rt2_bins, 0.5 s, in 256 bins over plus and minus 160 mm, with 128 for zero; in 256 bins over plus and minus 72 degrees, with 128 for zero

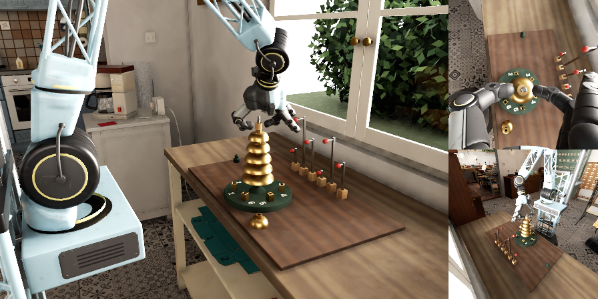R 608 129 245, 22 53 -82, 95 -30 6, 32, tips 0 -29 158, 30 117 163, 0 26 160, -30 112 168. Base. Camera 41 -703 529, 45 83 -33, 88 -48 -2

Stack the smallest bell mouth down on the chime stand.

0 122 111 135 127 128 128 217 128 132 128 128 130 126 128 124 127 128 132 125 128 128 128
